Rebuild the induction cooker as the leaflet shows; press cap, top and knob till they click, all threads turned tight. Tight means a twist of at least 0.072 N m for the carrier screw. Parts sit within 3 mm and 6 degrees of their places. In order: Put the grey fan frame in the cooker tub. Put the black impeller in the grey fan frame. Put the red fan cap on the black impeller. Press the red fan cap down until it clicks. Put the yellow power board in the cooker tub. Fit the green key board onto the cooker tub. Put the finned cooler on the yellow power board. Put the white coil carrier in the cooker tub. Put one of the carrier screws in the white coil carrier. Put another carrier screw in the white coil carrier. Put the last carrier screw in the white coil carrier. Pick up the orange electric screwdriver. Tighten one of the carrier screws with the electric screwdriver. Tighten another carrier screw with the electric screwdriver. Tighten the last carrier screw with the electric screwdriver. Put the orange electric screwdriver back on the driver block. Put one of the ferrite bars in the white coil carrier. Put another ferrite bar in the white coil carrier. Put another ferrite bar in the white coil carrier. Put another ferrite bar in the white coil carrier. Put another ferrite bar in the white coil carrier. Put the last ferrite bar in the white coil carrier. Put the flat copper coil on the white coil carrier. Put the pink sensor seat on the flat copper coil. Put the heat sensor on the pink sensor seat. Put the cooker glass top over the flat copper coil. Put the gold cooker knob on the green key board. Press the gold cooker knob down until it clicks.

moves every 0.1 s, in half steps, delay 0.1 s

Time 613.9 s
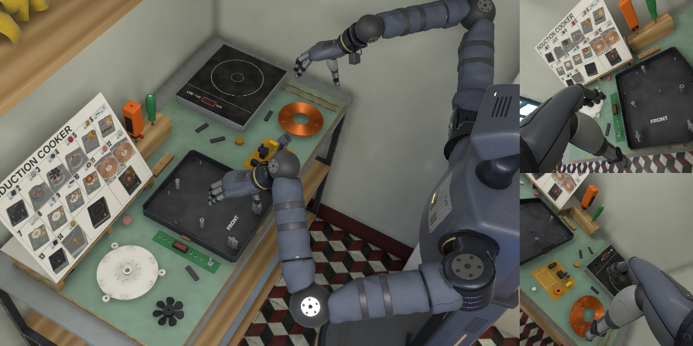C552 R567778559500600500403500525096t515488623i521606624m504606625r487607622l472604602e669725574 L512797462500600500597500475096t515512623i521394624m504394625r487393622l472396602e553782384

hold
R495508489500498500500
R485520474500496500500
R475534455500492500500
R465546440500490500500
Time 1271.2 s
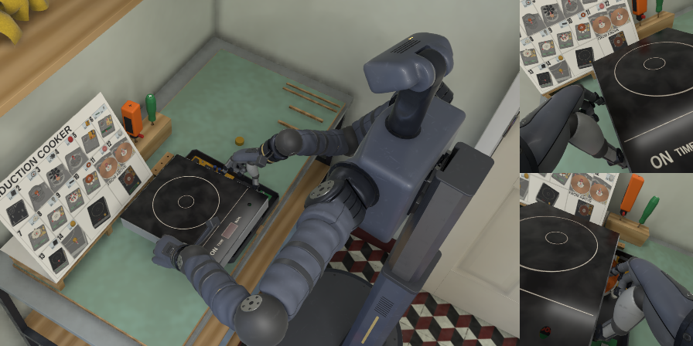C552 R513826496484595473417502556066t508490622i515600625m506543574r490540566l478539560e598820537 L476826436517595526585499448068t516513623i516403626m506456574r490460566l479461559e522735353

Lt514489502i509495499
Li509495499
Ri513491502 Lt515491502i509494499
Li509494498
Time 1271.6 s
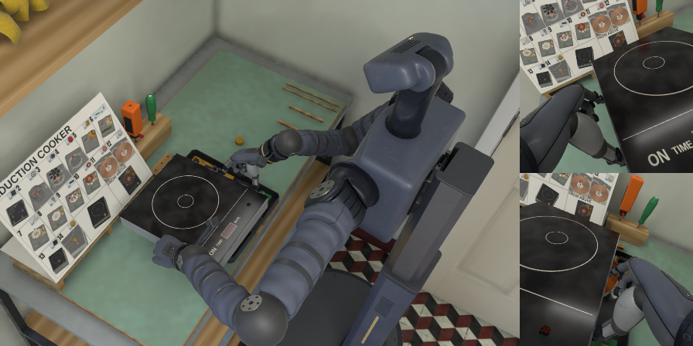C552 R513826496483595473418501557066t508491622i515601625m506543574r490540566l478539560e598820537 L476826436518595526586498448066t514509624i516399625m506456574r490460566l479461559e522735353

Lt516495501
Ri513489503 Lt516497500i509495499
Lt516498499i509494498
Lt517499499
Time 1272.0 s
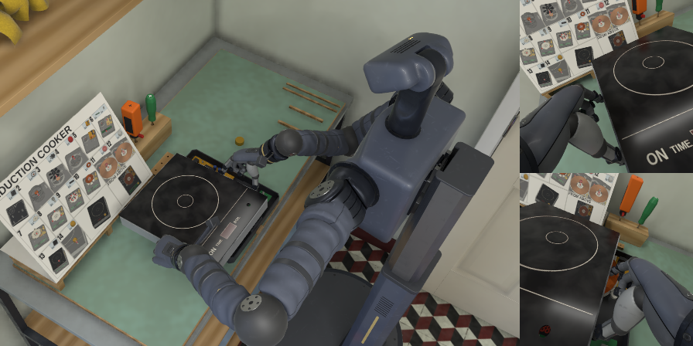C552 R513826496483595473418501557066t509491622i515601625m506543574r490540566l478539560e598821537 L476826436518595526586498448067t514508624i515397625m506456574r490460566l479461559e521735353

Lt517501499i509494498
Ri513489503 Lt518501499i510493498
hold
Li510492498
Lt520500499i510492498
Lt519500499i510491497
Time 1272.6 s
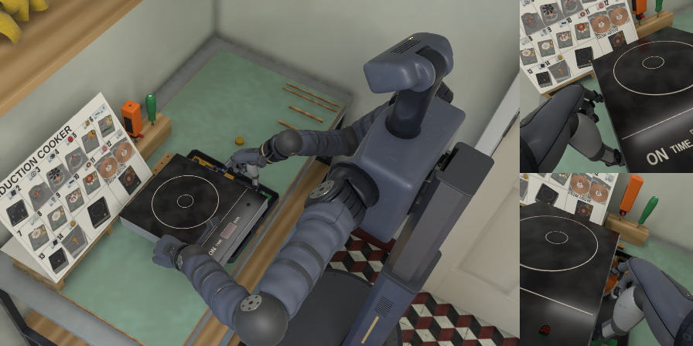C552 R513826496483595473418501557066t509491622i515601625m506543574r490540566l478539560e598821537 L476826436518595526585498448068t514509623i515397625m506456574r490460566l479461559e521735353

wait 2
Lt520501499i510491497
Lt516501499
Lt517501499
Lt513501500
Ri513489503 Lt514501499
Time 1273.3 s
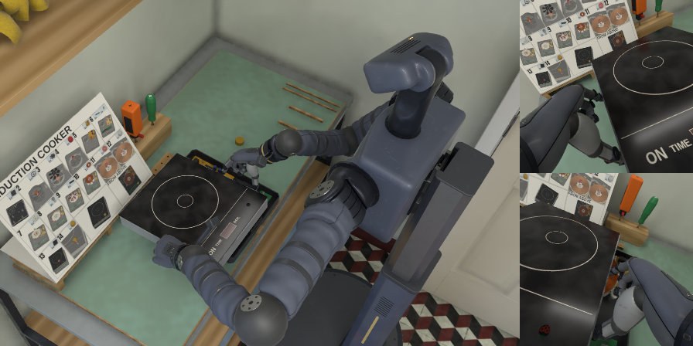C552 R513826496483595473418501557066t509491622i515601625m506543574r490540566l478539560e598821537 L476826436518595526585498448067t513508624i515395624m506456574r490460566l479461559e521735353

Ri514489503 Lt512501499
Li511492497
Rt507501501 Lt510501500
Rt508501501 Lt509501500
Rt507501501
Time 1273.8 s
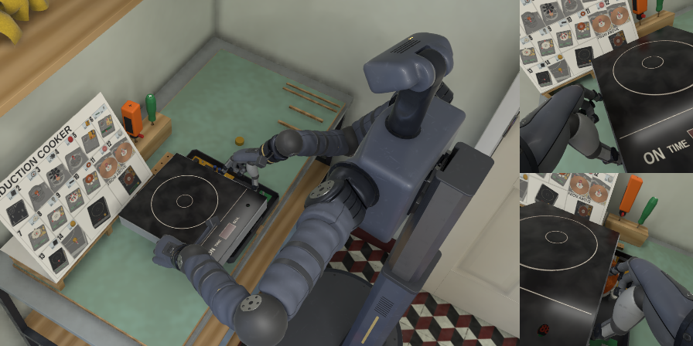C552 R513826496483595473418501557066t510491622i516601625m506543574r490540566l478539560e598821537 L476826436518595526586498449067t511507623i515394623m506456574r490460566l479461559e521735353

Rt508501500i512490502 Lt508501500
Li512493498
hold
hold
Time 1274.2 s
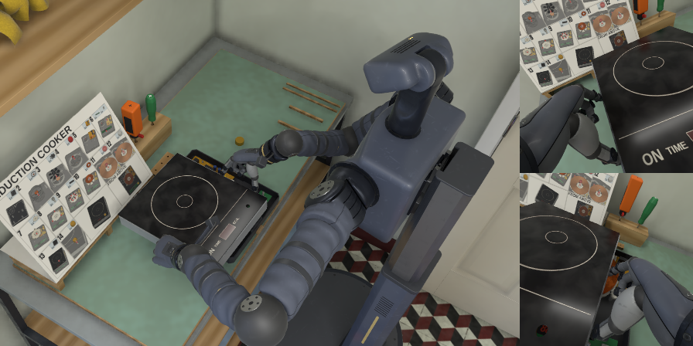C552 R513826496483595473418501557066t512490622i516600625m506543574r490540566l478539560e598821537 L476826436518595526586498449067t508507623i514393623m506456574r490460566l479461559e522735353

Rt507501501
Ri511490503 Lt510503500i513496499
Lt509503500
Li513497500
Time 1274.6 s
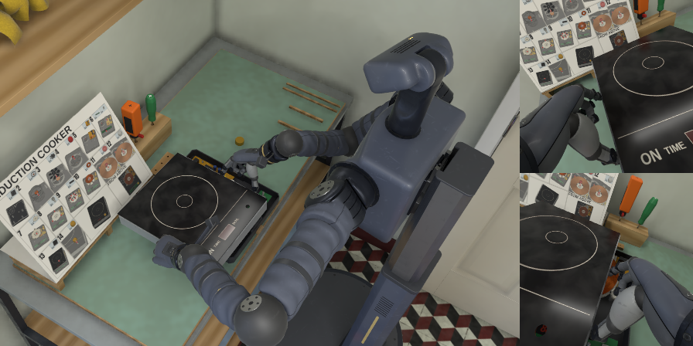C552 R513826496482595473418501557066t512490622i516600625m506543574r490540566l478539560e598821537 L476826436518595526586498449066t507506623i514392623m506456574r490460566l479461559e521735353

Rt506501500i511491502 Lt507502500
Rt506501500i511492502
Lt510503500i514498500
Lt512502500i514498500
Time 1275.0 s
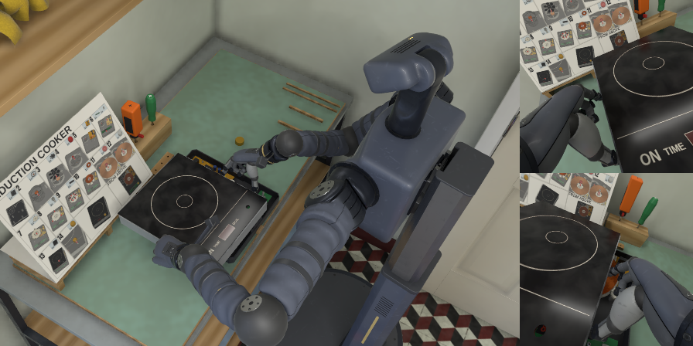C552 R513826496482595473418501557065t513491622i516599626m506543574r490540566l478539560e598821537 L476826437518595527586498450066t506506623i514392623m506456574r490460566l479461559e521735353

Lt513503500i514499500
Ri510492502
Li514499500
Li514499500
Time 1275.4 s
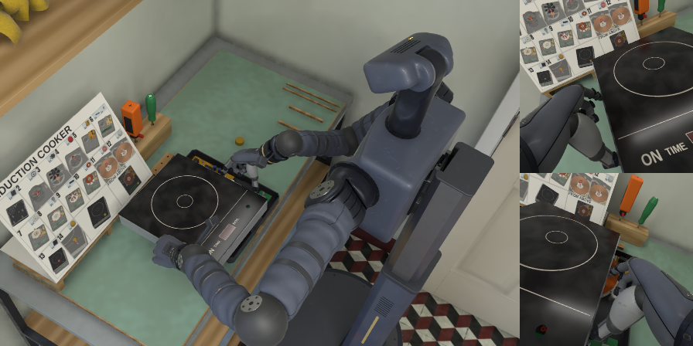C552 R513826496483595473418501557065t512491622i516599626m506543574r490540566l478539560e598821537 L476826437518595527586498450067t508507622i515393623m506456574r490460566l479461559e522735353

Li514500500
Lt512501501
Li513502501
Lt512501500i513504502
Lt513501501i513506503
Li513508504
Li512509503
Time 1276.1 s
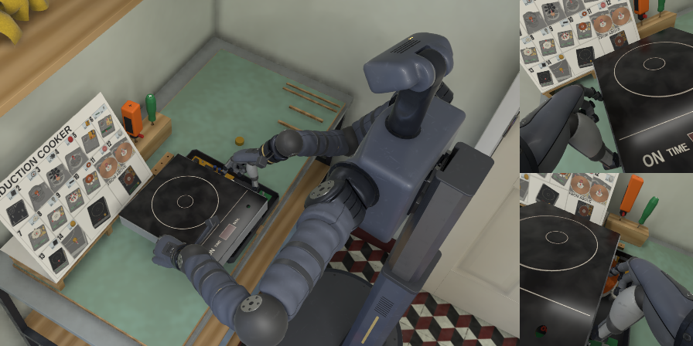C552 R513826496483595473418501557065t512491622i516599626m506543574r490540566l478539560e598821537 L476826436518595527586498449068t509509622i515395623m506456574r490460566l479461559e522735353

Li512509503
Li512509503
Li512509503
Li512509503
Li512509503
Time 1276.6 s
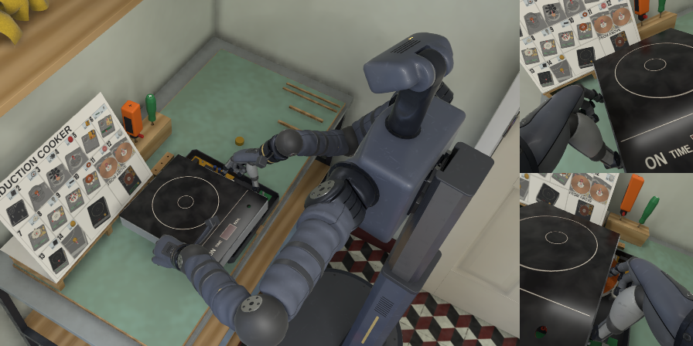C552 R513826496483595473418502557065t512490622i516599626m506543574r490540566l478539560e598821537 L476826436517595527586499449069t510511622i515398625m506456574r490460566l479461559e522735353

hold
Li512509502
hold
Li512508502
hold
Ri510492502 Li511509503
Lt510498500i511510503
Li511511503
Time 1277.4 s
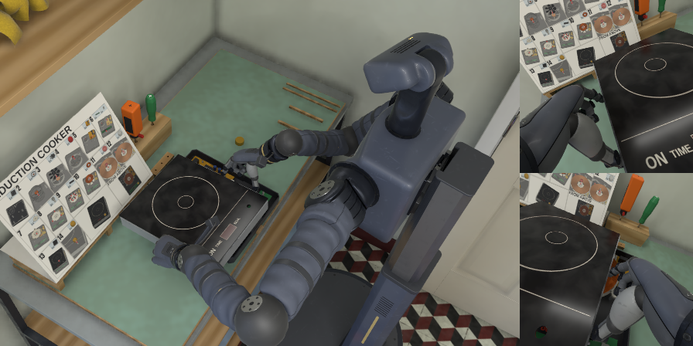C552 R513826496484595473418502557065t512490622i515599626m506543574r490540566l478539560e598821537 L476826436517595527586499449068t511511623i516399625m506456574r490460566l479461559e522735353

Lt510498500
Lt506497501
Lt504497501
hold
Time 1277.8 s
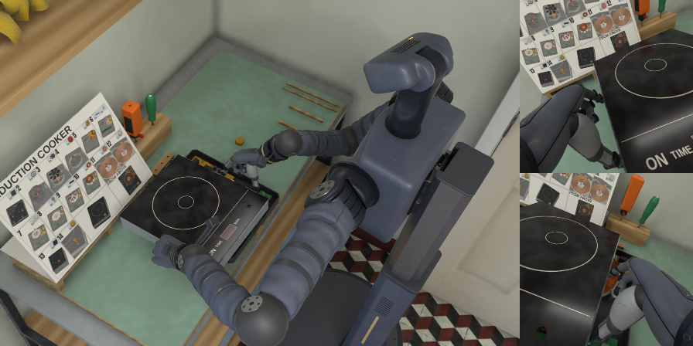C552 R513826496484595473417502556065t512490622i515598626m506543574r490540566l478539560e598821537 L476826436517595527586499450067t510510622i515400625m506456574r490460566l479461559e522735353

Lt508498501
Lt509499500
hold
hold
hold
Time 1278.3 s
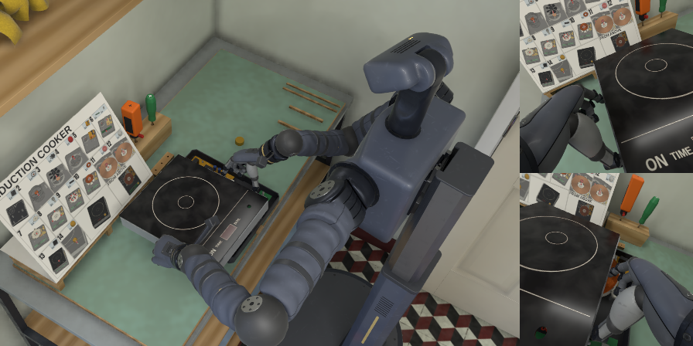C552 R513826496483595473417502556065t512490622i515598626m506543574r490540566l478539560e598821537 L476825436517595527587499450067t510510622i515400625m506456574r490460566l479461559e522735353

Li511509502
hold
hold
Ri511493502
hold
hold
hold
hold
hold
hold
hold
hold
hold
Lt509499501
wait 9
R496490483 L519494526
R502490498499492508500 L528494539
R513490514499492510500 L538492557508508503500
R519488526499492512500 L544490568507508505500
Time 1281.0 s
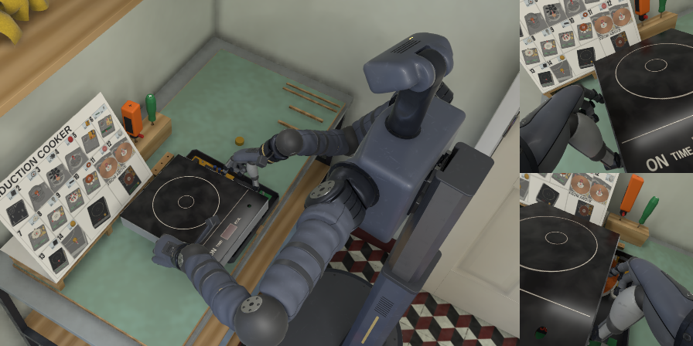C552 R513826496483595473417502556065t511490622i515598626m506543574r490540566l478539560e599821538 L476825437517595527587499450067t511510622i515400625m506456574r490460566l479461559e522736353

R520488533501490512500 L548488574507508505500i510509503
R522488533501490512500i511494502 L548488574509508505500
R522488533501490512500 L548488574509508505500
R521490531501490512500e545494544 L548490572507508505500
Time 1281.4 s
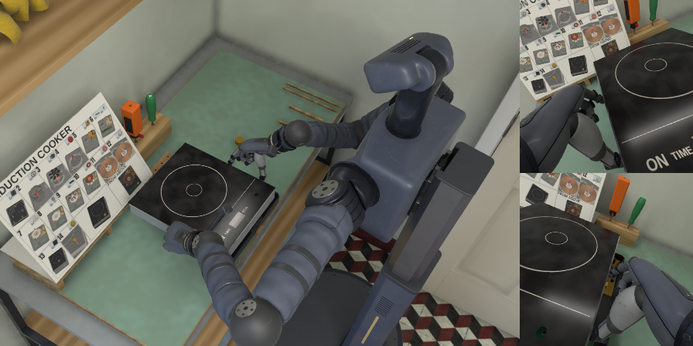C552 R518825507479594475417497555065t511490622i515598626m506543574r490540566l478539560e608821545 L482825447512595529587504451066t511510622i515401626m506456574r490460566l479461559e519742354

R519496528501490512500e545492542 L546494570507508505500i511507502
R512508516 L539508559508508503500i511506502
R506520501499492508500i511495502 L531520544
R499526488i512495502 L525528529i511505501
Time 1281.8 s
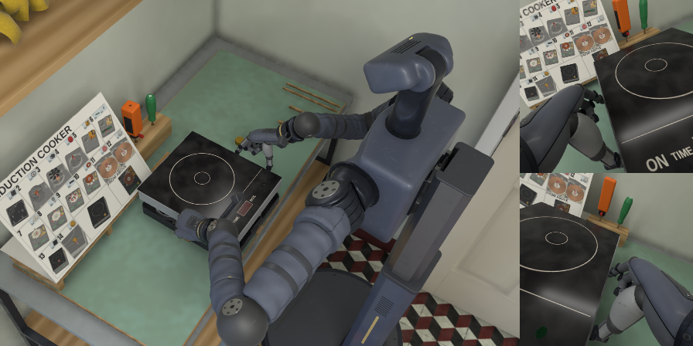C552 R523827517476594476417492555065t511490622i515598626m506543574r490540566l478539560e617820553 L487826457508595530587508452066t511510622i515401626m506456574r490460566l479461559e513748358

R496524479i512495501 L520524520i511504501
R495512477i512496501 L520512520
Ri512497501
L520492522
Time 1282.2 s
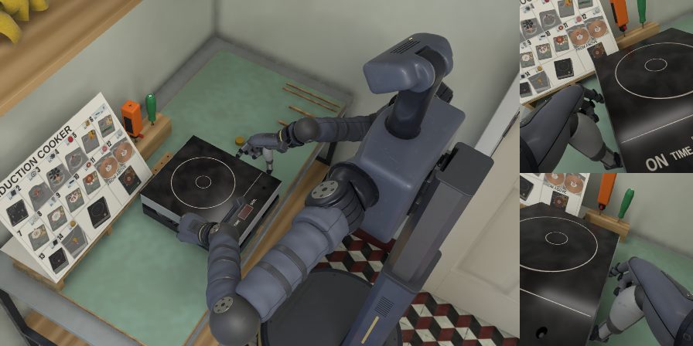C552 R523833518475594476417492555065t511490622i515599626m506543574r490540566l478539560e622820553 L487832458508595530587508452067t511510622i515400625m506456574r490460566l479461559e510751360

R496490479
Li510506502
hold
Li510507502
hold
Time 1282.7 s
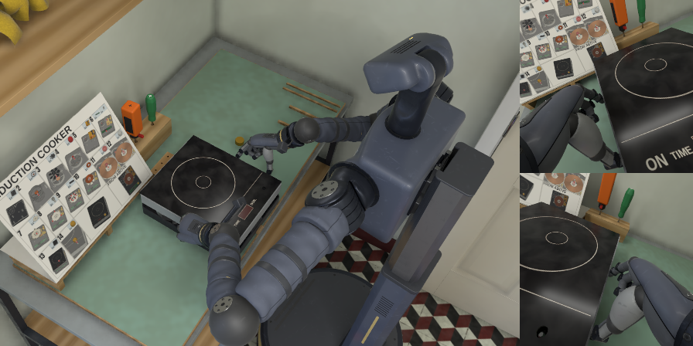C552 R523833518475594476417492555065t511491622i515599625m506543574r490540566l478539560e622820553 L487832458508595530587508452066t511510622i515400625m506456574r490460566l479461559e510751360

hold
Lt509499501i510508503
hold
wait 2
Ri513495502 Li511505501
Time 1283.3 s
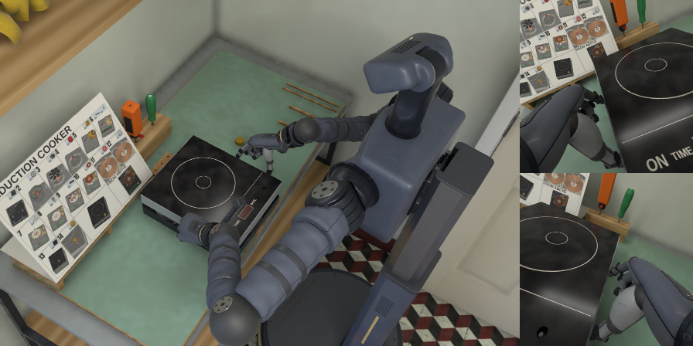C552 R523833518475594476417492555065t511491622i515599625m506543574r490540566l478539560e622820553 L487832458508595530587508452066t511510622i515401626m506456574r490460566l479461559e510751360

Lt509498501i511504501
Li511503501
Li511503501
Ri513496501 Lt509499500
hold
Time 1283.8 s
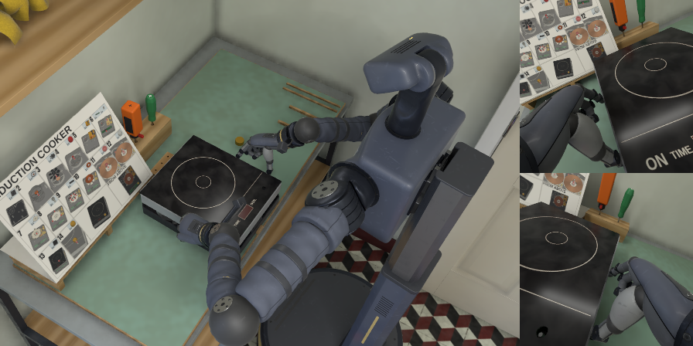C552 R523833518475594477417492555065t511491622i515599626m506543574r490540566l478539560e622820553 L487832458508595530587508451066t511509623i515399625m506456574r490460566l479461559e510751360

Ri513497501 Li511505502
Lt508500500i511506502
Li511507502
hold
Ri512495502 Li510507503
Li510508503
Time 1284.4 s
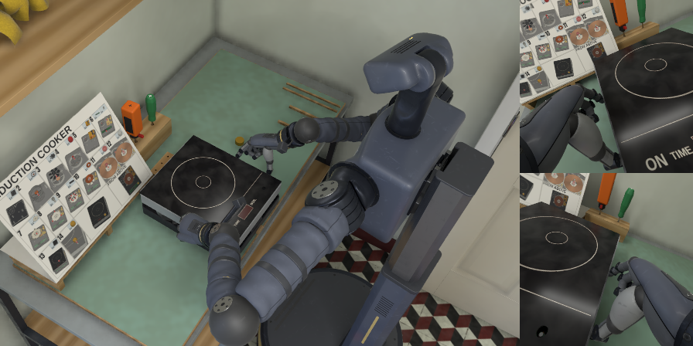C552 R523833518475594476417492555065t511491622i515600625m506543574r490540566l478539560e622820553 L487832458508595531587508452066t510509622i515400625m506456574r490460566l479461559e510751360

hold
Li511507502
Li511506502
Li511505501
Ri513496501 Li511504501
Ri513497501
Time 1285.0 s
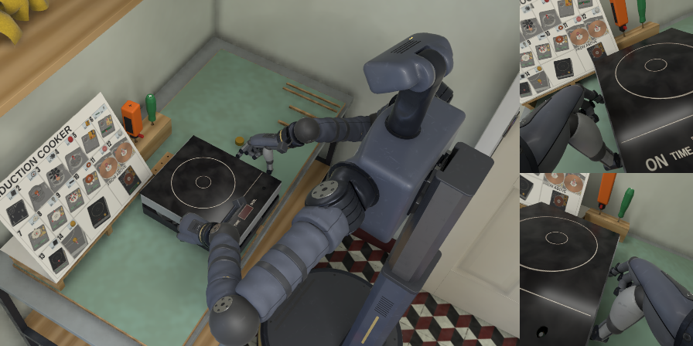C552 R523833518475594476417492555065t511491622i515599626m506543574r490540566l478539560e622820553 L487832458508595531587508452066t510510622i515400625m506456574r490460566l479461559e510751360

hold
Li511506502
Lt509499501
Ri513496501 Li511507502
Ri512495502
Li511508502
hold
Li511509503
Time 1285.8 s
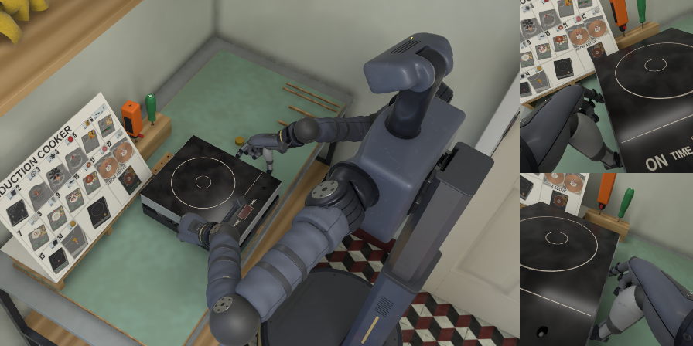C552 R523833518475594476417492555065t511491622i515599626m506543574r490540566l478539560e622820553 L487832458508595530587508452066t510510622i515400625m506456574r490460566l479461559e510751360

hold
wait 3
Ri513496501 Li511507502
hold
Ri513497501
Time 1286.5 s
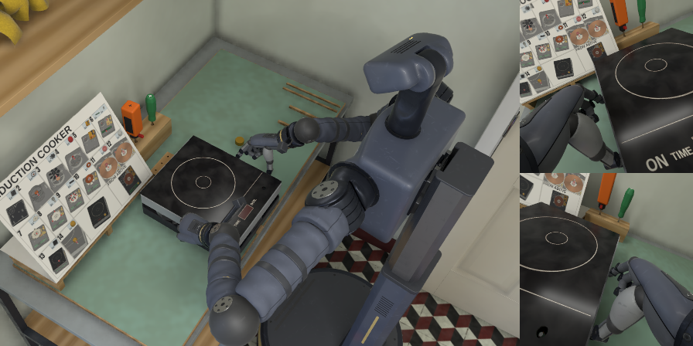C552 R523833518475594476417492555065t511491622i515599626m506543574r490540566l478539560e622820553 L487832458508595530587508452066t511510622i515401626m506456574r490460566l479461559e510751360

Li511506502
Ri513496502
Ri512495502
hold
Li511505502
Li511505501
hold
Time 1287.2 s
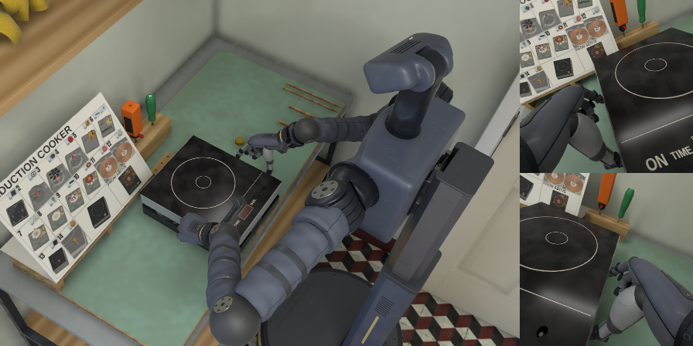C552 R523833518475594476417492555065t511491622i515599626m506543574r490540566l478539560e622820553 L487832458508595530587508452066t511510622i515400626m506456574r490460566l479461559e510751360

Ri513496501 Li511504501
Li511505502
Li511506502
hold
Li511507502
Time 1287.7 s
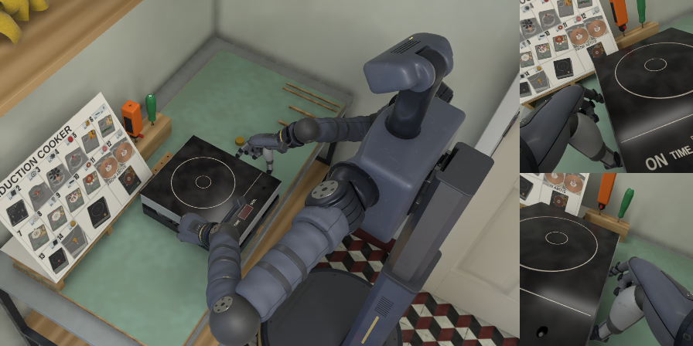C552 R523833518475594476417492555065t511491622i515599625m506543574r490540566l478539560e622820553 L487832458508595530587508452066t511509622i515400625m506456574r490460566l479461559e510751360

Ri512495502
Li511508502
Ri512494502
Li511509503
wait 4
Ri512494502 Lt509499501i510507502
Li511507502
Li511506502
hold
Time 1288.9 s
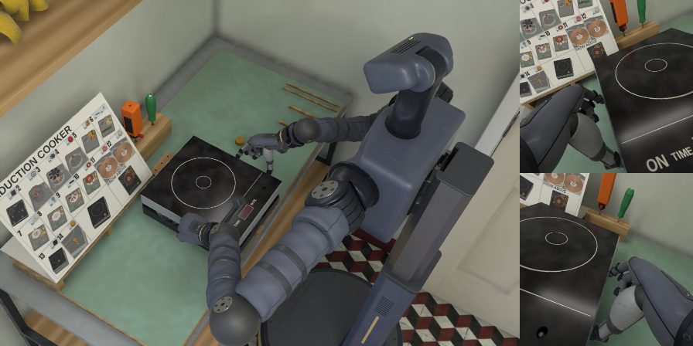C552 R523833518475594476417492555065t511491622i515599626m506543574r490540566l478539560e622820553 L487832458508595530587508452066t511510622i515401626m506456574r490460566l479461559e510751360

Li511505501
Li511505501
Ri512495502 Li511504501
Ri512495501 Lt509499500i511505502
R495492477 L518492520i511506502
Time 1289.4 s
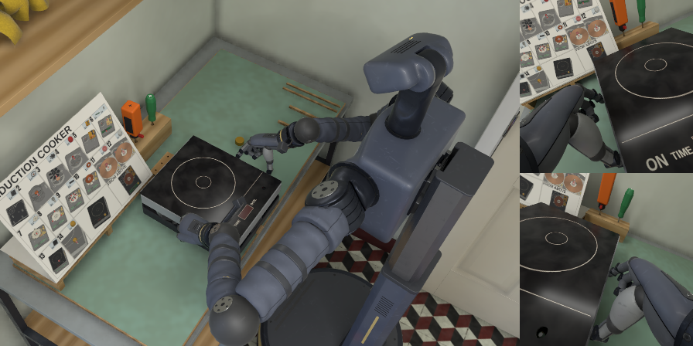C552 R523833518475594476417492555065t511491622i515599626m506543574r490540566l478539560e622820553 L487832458508595530587508452066t511510623i515400625m506456574r490460566l479461559e510751360

R493494475i513496501 L516492518506508501500t509499500i511507502
R493494473497492508500 L516492516t508498501
Ri512495502 Li511507502
Ri512494502 Li511508502
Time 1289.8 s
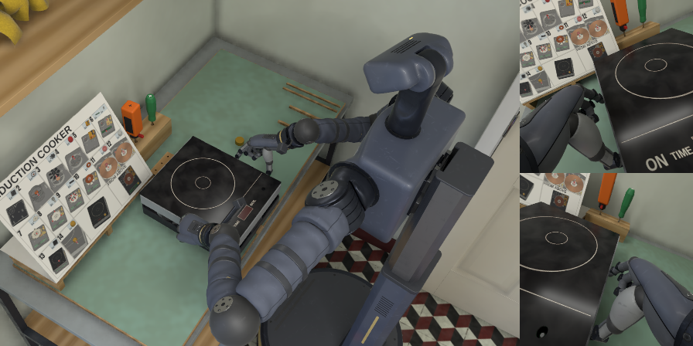C552 R523834518475594476417491555065t511491622i516599625m506543574r490540566l478539560e622821552 L487832458507595531587509452066t510510622i515400625m506456574r490460566l479461559e511751360

hold
Ri512494502 Li511509503
hold
Ri512493502 Lt509499500
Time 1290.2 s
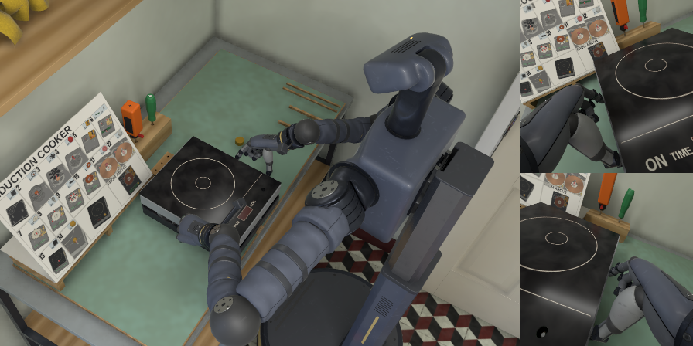C552 R523834518474594476417491555065t511491622i515599626m506543574r490540566l478539560e622821552 L487832457507595531587509452066t510509622i515400625m506456574r490460566l479461559e511751360

hold
Lt509498501i511508502
Li511507502
hold
Li511506501
Li511505502
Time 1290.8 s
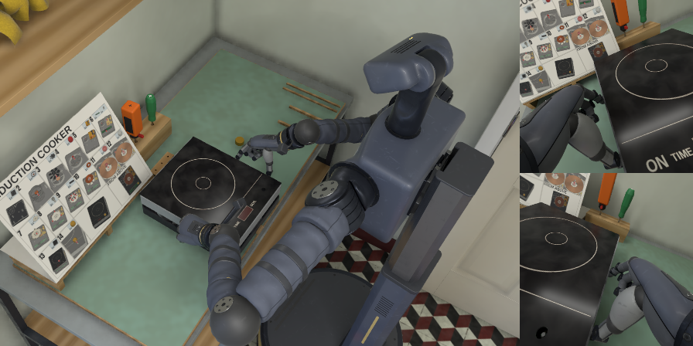C552 R523834518474594476417491555065t511490622i515598626m506543574r490540566l478539560e623821552 L487832457507595531587509452066t510510622i515401626m506456574r490460566l479461559e511751360

Ri512494502 Lt509499500
hold
hold
Li511505501
Li511503501
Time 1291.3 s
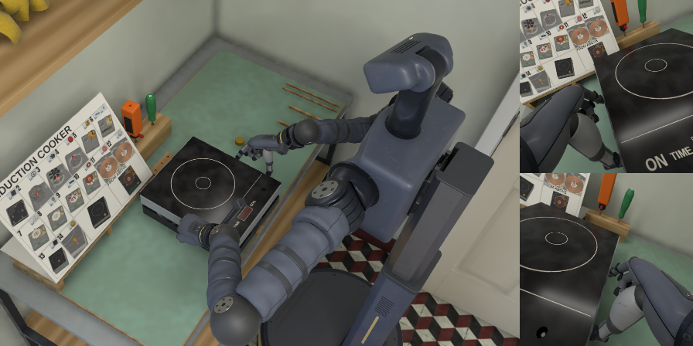C552 R523834518474594476417491555065t511490622i515598626m506543574r490540566l478539560e623821552 L487832457507595531587509452066t510509622i515401626m506456574r490460566l479461559e511751360

Ri512495501 Li511502501
Lt509499501
hold
hold
